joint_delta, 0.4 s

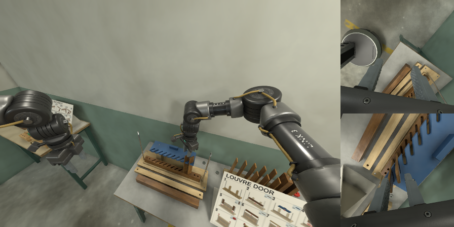R joints 98 17 -114 92 -68 6 54, 544 -151 277, 0 0 -100, 93 36 0, 28. L joints 118 49 -119 118 -75 13 -119, 460 351 384, 0 0 -100, 100 -9 0, 52. Torso joints 940. Base. Camera 139 -9 835, 82 -9 -56, -11 -99 0

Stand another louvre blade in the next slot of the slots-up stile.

R559614458553509526263500 L501499501501500501502500 B500500500
